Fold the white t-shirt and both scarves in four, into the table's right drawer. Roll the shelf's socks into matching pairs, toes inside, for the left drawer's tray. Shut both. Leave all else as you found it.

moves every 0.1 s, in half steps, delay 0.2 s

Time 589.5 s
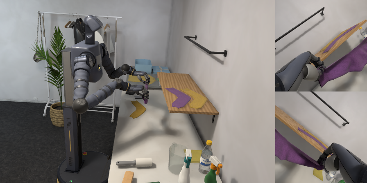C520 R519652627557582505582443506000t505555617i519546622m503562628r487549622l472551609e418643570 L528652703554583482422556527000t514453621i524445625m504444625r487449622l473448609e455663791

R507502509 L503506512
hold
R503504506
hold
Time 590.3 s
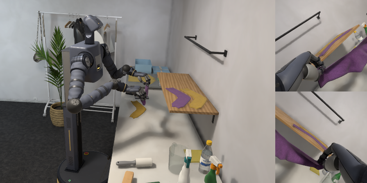C520 R517652624557582503582443503000t505555617i519546622m504562628r487549622l472551609e416643570 L528652699553583480423556529000t514453621i524445625m504444625r487449622l473448609e457662790

hold
R504502504 L500502504
R506504501500500500500 L500504500
R522512482500498500500 L508514485500496500500
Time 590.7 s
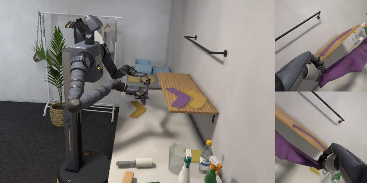C520 R517652624557582503582443504000t505555617i519546622m504562628r487549622l472551609e416643571 L528652700553583480423556529000t514453621i524445625m504444625r487449622l473448609e457663790

R538522463500494500500 L515524469500494500500
R545526454500492500500 L516528459500492500500
R544528456500494500500 L516532459500492500500
R542530462500494500500 L516532463500492500500
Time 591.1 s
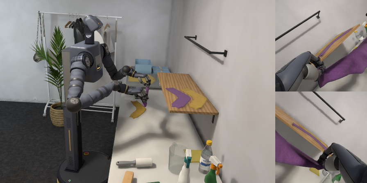C520 R521655619557582504582443507000t505555617i519546622m504562628r487549622l472551609e415639567 L530654694553583482422556527000t514453621i524445625m504444625r487449622l473448609e458667781

R539530468500492500500 L515534469498492500500
R537532471500492500500 L516536475498492500500
R535534475500494500500 L518538480500492500500
R534536481500494500500 L520538484500492500500e511512431
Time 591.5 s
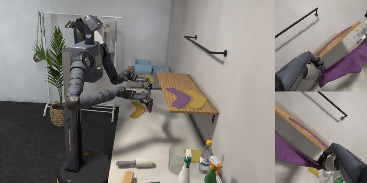C520 R530660610556582508582443512000t505555617i519546622m504562628r487549622l472551609e417635566 L533660686555582485421557522000t514453621i524445625m504444625r487449622l473448609e458671771

R533536487500494500500 L519538488500492500500e510510439
R531538495500494500500i501490495 L520540496500494500500
R528542501 L522542502498496500500
R528544505 L524546504
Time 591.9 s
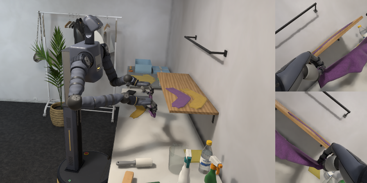C520 R537668605556582511581443515000t505555617i519546622m504562628r487549622l472551609e421636566 L537667682556582489420557518000t514453621i524445625m504444625r487449622l473448609e458672766

R528548505 L526550505
R528550505 L528552505
R525552506 L528554505
R522552506 L526554505e512504463
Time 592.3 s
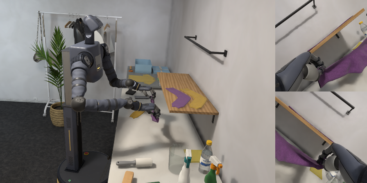C520 R543677605556582511581443516000t506555618i521544622m505562629r487549622l472551609e425641570 L542677681556582489419557516000t514453621i524445625m504444625r487449622l473448609e457672765

R518550506 L520550506e512504463
R512544505 L514544505e506504462
R506538505 L506540505e502506462
R496534504 L498536504
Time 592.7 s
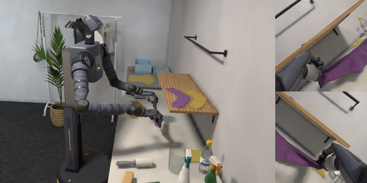C520 R547687605555582511581443516000t506555618i521544622m505562629r487549622l472551609e428647575 L547687682556582489419557516000t514453621i524445625m504444625r487449622l473448609e457672765

R490530503 L490532503
R483528504 L484528502
R480526504 L480526502
R476526504 L478528504
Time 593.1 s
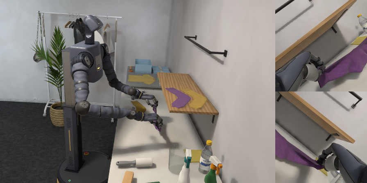C520 R546694605556582511581443516000t506555618i521544622m505562629r487549622l472551609e426650578 L546694682556582489419557516000t514453621i524445625m504444625r487449622l473448609e455673765

R475526506 L476526504
R475526506 L476528504
R476526504 L476528504
R476526504 L476528504
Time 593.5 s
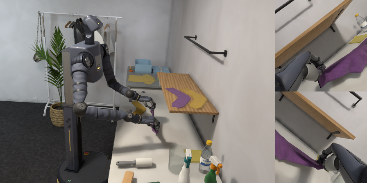C520 R541699605556582511581443516000t506555618i521544622m505562629r487549622l472551609e421653579 L541699682556582489419557516000t514453621i524445625m504444625r487449622l473448609e450675765

R474526503500498498500 L476528502500500498500
R471528505 L474528501
R472528503 L472528503e485508472
R472528503 L472528503e486506475
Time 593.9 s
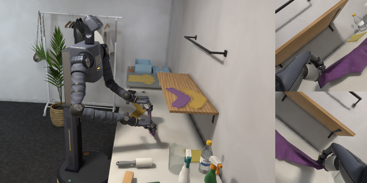C520 R536704605556582512580442516000t506555618i521544622m505562629r487549622l472551609e415656581 L535704682556582489420558517000t514453621i524445625m504444625r487449622l473448609e445676765

R470526503500500498500 L469530505500500498500e483508472
R469526505 L470528503e481508470
R467526505 L470528503498500498500e481508470
R470526503500500498500 L470526503e483508470
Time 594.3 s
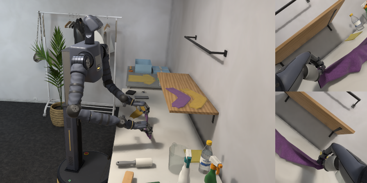C520 R529710605557581512580442516000t506555618i521544622m505562629r487549622l472551609e409659584 L529710682557581489420558517000t514453621i524445625m504444625r487449622l473448609e441676766

R470526503 L470526503e483508470
R469524505 L472524503500498498500e485508468
R472522503500500498500 L472524501
R474522503 L472524501500500498500
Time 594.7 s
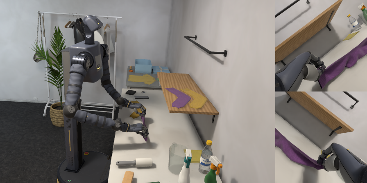C520 R522715605558581512579441516000t506555618i521544622m505562629r487549622l472551609e403661587 L522714682558581488421559516000t514453621i524445625m504444625r487449622l473448609e437677767

R476522504 L474522503
R476520504500500498500 L476522504498500498500
R478518504 L478520504
R478518504500500498500 L480518502
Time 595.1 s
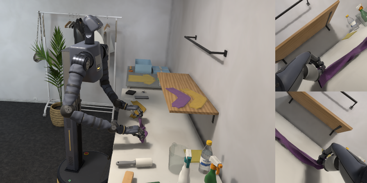C520 R517719605559580512578440516000t506555618i521544622m505562629r487549622l472551609e399662590 L516719682559580488422560516000t514453621i524445625m504444625r487449622l473448609e433677767

R480516504 L480518502500500498500
R480516504500500498500 L480520502
R480516504 L480518502500500498500
R480516504500500498500 L482516502498500498500
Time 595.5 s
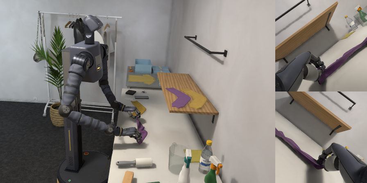C520 R512722605560579513577438516000t506555618i521544622m505562629r487549622l472551609e395663592 L512722682561579488423562516000t514453621i524445625m504444625r487449622l473448609e431677767

R482514502500500496500 L482516504498500498500
R483514504 L484516502500500498500
R483514504500500498500 L484514502500500496500
R484512502 L484514502
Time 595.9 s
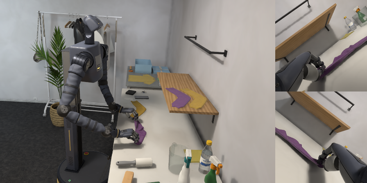C520 R508725605562577513576437516000t506555618i521544622m505562629r487549622l472551609e392664595 L508725682562578488424563515000t514453621i524445625m504444625r487449622l473448609e430677767

R486510503500500498500 L486512503
R492506503 L492508503
hold
L500504502
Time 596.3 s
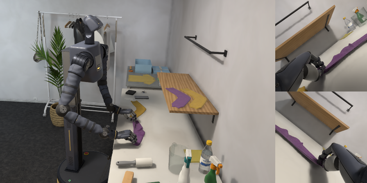C520 R505727605563577513575436515000t506555618i521544622m505562629r487549622l472551609e390664596 L505727682563577488425564515000t514453621i524445625m504444625r487449622l473448609e428677766

hold
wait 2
R501500506 L500502504
R501498508
L500502504
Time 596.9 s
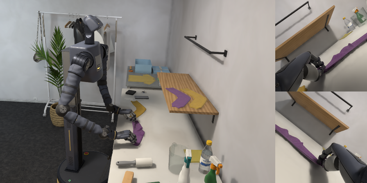C520 R505727605563577513575436515000t506555618i521544622m505562629r487549622l472551609e390664596 L504727682563577488425564515000t514453621i524445625m504444625r487449622l473448609e428677766

hold
hold
R495502512 L496504502
R492502517 L492504499
R490502521 L490502499
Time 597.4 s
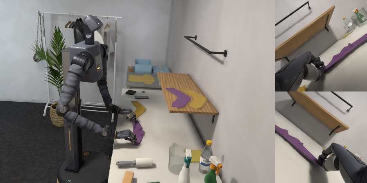C520 R505727606563577513575436515000t506555618i521544622m505562629r487549622l472551609e390664596 L504727682563577488425564515000t514453621i524445625m504444625r487449622l473448609e428677767

R490502519 L492502499
R492502515 L494502499
R497502514t512517491i499492496 Lt505477488
R497502510t511510496i499497498m500485493r500502500l500502500 L498504502t504484493i496513495m500507497r500499500l500499500
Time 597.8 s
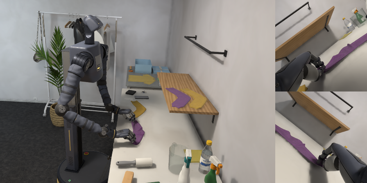C520 R503727609563577513575436515000t506555618i521544622m505562629r487549622l472551609e388665598 L502727681563577488425564515000t514453621i524445625m504444625r487449622l473448609e427677766

R499500508t510493503i500506502m500491495r500507500l500506500 L498504502t502500500i497504498m500501499r500495500l500494500
R499500506t509482507i501512504m500496497r500508500l500510500 Lt501511503i497498500m500498500r500492500l500495500
Rt510479507i501514504r500508500l501506500 L500502500t502513503i498497500m500498500l500494500
Rt512477507i501516504m500495496l500505500 Lt502513503m500498500l500496500
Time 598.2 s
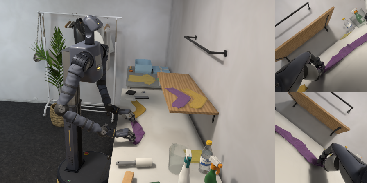C520 R502727610563577513575436515000t506554618i520545622m504562628r487552622l472554609e387665599 L502727681563577488425564515000t513454621i522444625m504443625r487447622l473445609e427677766

Rt513481505i501513503m500496497 L502502502t501506501
Rt503495501i500503500m500499499 Lt500501501
Rt498500500i500501500m500503501r500503500l500504500 Lt500501500i500497500m500498500r500497500l500496500
Ri500499499m500504501l500503500 Ll500497500
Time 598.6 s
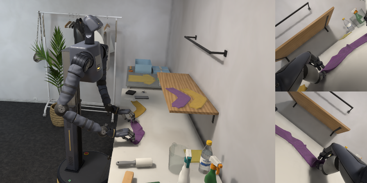C520 R502727610563577513575436515015t519530625i521562626m504557624r487559622l472560609e387665599 L502727681563577488425564515010t515467624i521441625m504441625r487441622l473440609e427677766

R500500504
hold
Rt499498500i500502500m500503500r500503500l500503500 L500502502t500503500i500497500m500497500r500497500l500497500
hold
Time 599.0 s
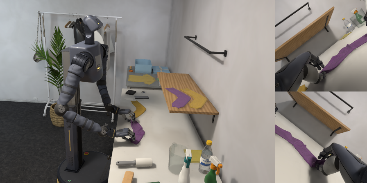C520 R502726610563577513575436515015t516532625i521561625m504561625r487561622l472564609e387665599 L502727681563577488425564515013t515467624i521439625m504439625r487438622l473437609e427677766

Ri500502500 L500502502i500498500
hold
Rt500497499i500503500m500503500r500503500l500503500 Lt500503500i500497500m500497500r500497500l500497500
R499500506 L500502502
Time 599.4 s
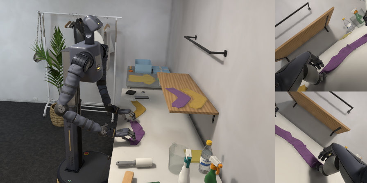C520 R502726610563577513575436515019t515530625i521563625m504564625r487564622l472566609e387665599 L502726681563577488425564515019t515470624i521436625m504437625r487436622l473434609e427677766

R499500506500500502500t500497500i500503500m500503500r500503500 L498500502t500504500i500496500m500496500r500496500l500496500
R495500506500500504500t500496500i500504500m500504500r500504500l500503500 L496500502500500504500t500504500i500497500m500496500r500496500l500496500
R491498505497500506500t500496500i500504500m500504500r500504500l500504500 L492502501t500504500i500497500m500496500
R487498505497500506500t500495500i500505500m500505500r500505500l500505500 L488502501501500506500t500504500i500496500m500496500r500496499l500496500
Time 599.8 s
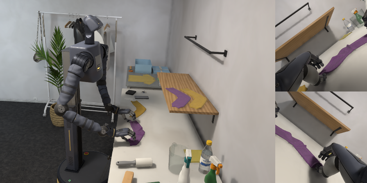C520 R502726611562577513576437515026t515526624i521567625m504567625r487568622l473569609e387664599 L501726680562577488424563515027t515474624i521432625m504432625r487432622l473430609e426677766

R485498505499500506500 L484500500501500506500t500504500i500496500m500497500
R485498505500500504500t500495500i500505500m500504500r500505500l500505500 L486500501499500506500t500505500i500495500m500495500r500495500l500495500
R487498505500500504500m500503500 L488500503500500504500
R491496505497500506500t500496500i500504500m500504500r500504500l500504500 L490498503501500506500t500504500i500496500m500496500r500496500l500496500
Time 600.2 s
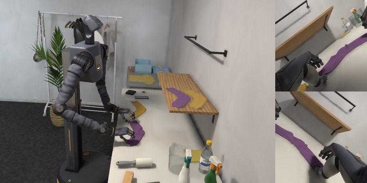C520 R499726611559580512578440516036t515521624i521572625m504572625r487573622l473575609e384663597 L498726680559580488422560516036t515479624i521427625m504428625r487427621l473425609e424677766

R493494505497500508500 L494494501501500508500
R497486506499500510500 L498486502501500508500
R500478504499500512500 L500478502503500510500
R502468504497500512500 L500470502503500512500
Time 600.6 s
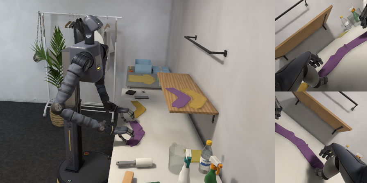C520 R497724611554583511582444517044t515518624i521576625m504576625r487577622l473579609e383660595 L497723680555583489419556516044t515482624i521424625m504424625r487424621l473422609e422676767

R501462506497500512500t500501500r500498500l500498500 L500464502501500512500t500499500i500501500r500502500l499502500
R503460506497500510500t501506500i500497500m500499500 L504460502501500510500t501494500i500503500m500501500
R505458507497498510500t500504500m500497500r500496500l500498500 L508460503503500510500t500496500i500504500m500503500r500503500
R514454505497498512500t500504500i500495500m500495500r500496500l500496500 L514456501503500510500t500496500i500505500m500505500r500504500l500504500e514508461
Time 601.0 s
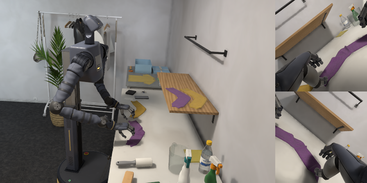C520 R497716611547588509586452517042t515519624i521576625m504576625r487576622l473577609e383656588 L497716680547588490414548517042t515481624i521425625m504424625r487425621l472423609e420676768

R522452506499500512500t500504500i500497500m500498500r500495500l500494500 L522452500501500510500t500496500m500501500r500506500l500506500e522510456
R529448507499500510500t501516497i499492499m500496499r500495500 L528448499501500510500t501484496i500508498m500504499r500505500l500506500e527512448
R533442509497500510500t500504500i500495500m500495500r500494500l500495500 L534444499501500512500t500496500i500505500m500505500r500505500l500505500e532514441
R539438508497500512500t500502500i500495500r500495500l500495500 L540438500503500512500t500498500i500504500m500504500r500505500l500505500e541512434
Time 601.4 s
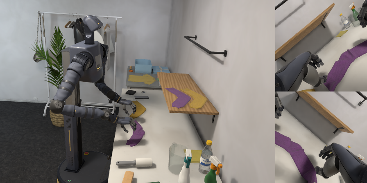C520 R501705612540591508589459518030t515526624i521570625m504572625r487570622l473572609e389650579 L500705679540591492411541518030t515474624i521430625m504427625r487430621l472428609e424677766

R539442510497500512500t500498501i500497500m500496500 L538442500503500510500t499503502i500502501m500504501e545510430
R525464506t500499500i500499500m500499500e532448457 L526464501t500502501i500500501m500502500
R509490507t501510498i500495499m500498499e505460470 Lt501492498i500505499m500503499
Rt500500501i500499500m500497500e492468479 Lt500499500i500501500m500503500
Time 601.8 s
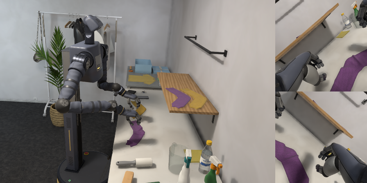C520 R508693612534594506592466519022t515529624i521565625m504567625r487565622l473567609e400644572 L507693678534594493408535519023t515472624i521435626m504433625r487435621l472433609e431678761

Rt501507498i500496499 Lt501492498i500506498m500502499
Rt499495501i500502501 Lt501486496i500508498m500504499
Lt499503501i500499500m500501500
L504508504m500500501
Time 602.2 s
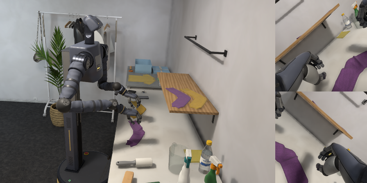C520 R508693612534594506592466519014t516534623i521562625m504564625r487565622l473567609e401644571 L507693678534594493408535519010t516463622i521440624m504436624r487435621l472433609e431678761

R502506504 L503508506t499511503
hold
hold
hold
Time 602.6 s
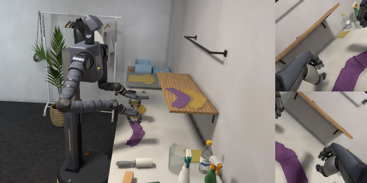C520 R508693612534594506592466519020t515529624i521564626m504564625r487565622l473567609e401644571 L508693678534594493408535519019t515470624i521436625m504436625r487435621l472433609e431678761

R510464505500500498500t500502500i500498500r500498500l500498500 L510464505498498498500t500497499r500502500l500502500e541502466
R520424504503500494500t501510497i500494498m500498499r500496500l500496500 L520424506498498496500t501490497i500503499m500502499r500503500l500504500e560502458
R530410505503500494500t500503499i500497499m500499500 L527410507499500494500t500498500i500499500m500501500r500503500e564500446
R534416505501500494500t501511497i500494498m500497499r500496500l500496500 L531416507499500494500t501491498i500504499m500503499r500504500l500504500e575496449
R538420504501500494500t500497502i500500501m500498501 L537420508499500494500t499503502i500500501m500502501e585490450
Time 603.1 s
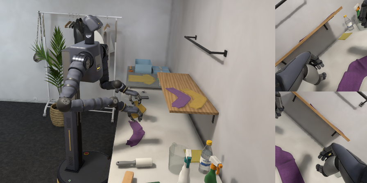C520 R511682612537593507591463518013t515534623i521561625m504563625r487563622l473564609e404639568 L510682679537593493409537518013t516465623i521438625m504437625r487437621l472436610e440677760

R542424504503500494500t500499502i500498501m500496501r500496500l500497500 L541426508499500494500t499499501i500502501m500504501r500504500l500503500e595482453
R544430504503500492500t499498502i500499501 L543432508499500494500t499501502i500502501m500504501e585480450
R548436505501500492500t500503501i500496500m500495500r500494500l500494500 L548436507499500492500t500497500i500505500m500506500r500505500l500506500e570480441
R550442505501500492500t500505500i500495500m500494500r500494500 L550440507499500494500t500495500i500506500m500506500r500505500l500506500e568478442
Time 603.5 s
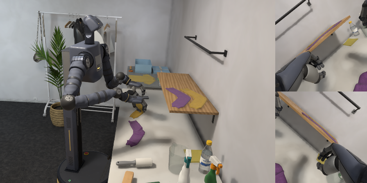C520 R519664612541591508589458518010t515534624i521559625m504560626r487559622l473561609e412635565 L518664679542591492411542518011t515465624i521438625m504440626r487442621l472439610e457674759

R552448503503500494500t500505500m500494500r500494500l500494500 L552448507499500494500t500495500i500505500m500506500r500505500l500506500e581468456
R556454501503500494500t500505500i500495500m500494500 L558454508499500494500t500496500i500505500m500505500r500504500e584460466
R562456504501500494500t500504499m500499499 L562458508499500494500t500496500i500505500m500502500e583454470
R570458505t501512496i499493498m500496498 L569458509498500496500t501489496i500507498m501504498e574454465
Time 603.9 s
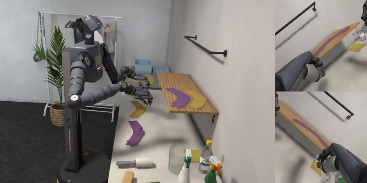C520 R529651611546588509587453518000t515539624i521554625m504554626r487552622l473555610e423636566 L529651679546588491414547518000t515460625i521445626m504447626r487447621l472446610e471668758

R576460505500500496500t502523490i499487495m500493497 L577462510498500496500t502478491i499513495m501507497e570452463
R582466504t503525488i499485493m500492497 L586466508t503475488i499514493m501508496e564454460
R586472504500500496500t502515494i499490496m500496499 L588470509498500498500t502485494i499509496m500504498e556458457
R584478504t501505498i498495498m501499500 L584478506498500496500t501495498i499504498m500501499
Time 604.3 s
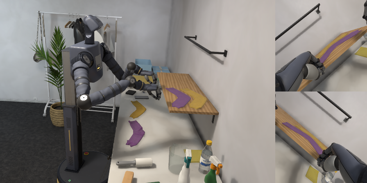C520 R545641611549587510585450517000t515545623i522552626m504550624r487551622l473553609e438636571 L544641680549586491415550517000t515455623i521448626m504450625r487449621l472447610e484658759

R578490506500498496500t500498501i497499500m501501501 L580490506498500496500t500500499i499502500m499500500
R574502505i499498499 L576504505e536468461
R572516505 L574514505t500499499i500503499m500501500e535466467
R570526507t500501499i500497499 L572526507e528474463
